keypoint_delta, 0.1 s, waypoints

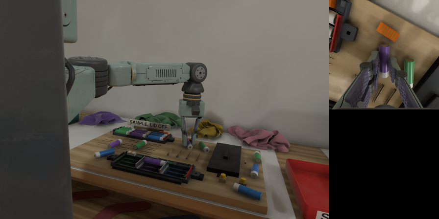R 103 269 782, 0 100 1, 100 0 7, 18. Base. Camera 316, 1 20 98, 100 -5 0

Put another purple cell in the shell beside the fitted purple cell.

R500500501507500498492500498 B500500500
